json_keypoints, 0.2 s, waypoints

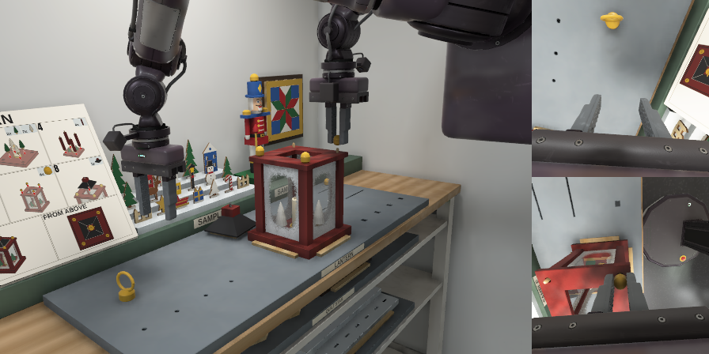R 391 -54 233, 0 0 -100, -100 -1 0, 17. L 569 275 133, 0 0 -100, 98 19 0, 52. Base. Camera -82 719 391, 64 -73 -26, -76 -65 -3
{"right": {"points": [391.5, -54.2, 352.5, 409.5, -53.8, 232.5, 372.8, -54.1, 232.6]}, "left": {"points": [568.7, 275.2, 252.6, 603.7, 282.0, 132.5, 533.3, 268.6, 132.6]}, "base": [0.0, 0.0, 0.000]}

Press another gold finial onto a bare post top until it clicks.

{"right": {"points": [391.3, -54.2, 344.2, 401.1, -53.7, 224.1, 381.1, -53.8, 224.2]}, "left": {"points": [568.6, 275.1, 252.7, 603.6, 281.9, 132.6, 533.2, 268.5, 132.7]}}
